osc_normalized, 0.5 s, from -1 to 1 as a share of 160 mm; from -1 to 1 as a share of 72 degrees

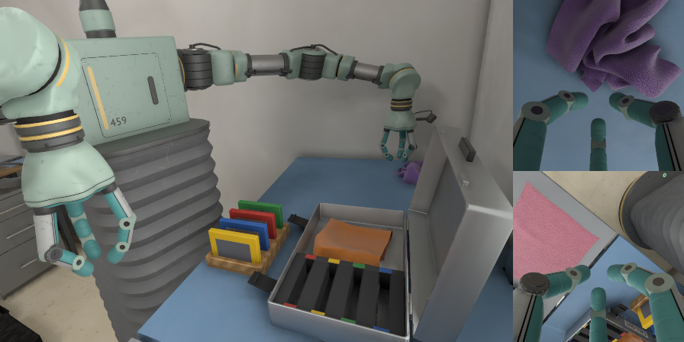R 381 -212 993, 0 0 -100, -46 89 0, 22, tips 0 -19 146, 17 10 146, -17 9 147. L 442 662 866, 0 0 -100, 92 -39 0, 28, tips 0 22 147, 19 -11 147, -19 -11 147. Base. Camera 765 -276 1204, -68 64 -35, 71 69 -11

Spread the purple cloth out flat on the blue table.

[0.000, 0.000, 0.000, 0.000, 0.000, 0.000, 0.68, 0.000, 0.000, 0.000, 0.000, 0.000, 0.000, 0.000, 0.000, 0.000, -0.007, 0.036, -0.008, -0.001, 0.000, -0.003, 0.61, 0.000, 0.000, 0.000, 0.000, 0.000, 0.000, 0.000, 0.000, 0.000, 0.000, 0.000, 0.000]
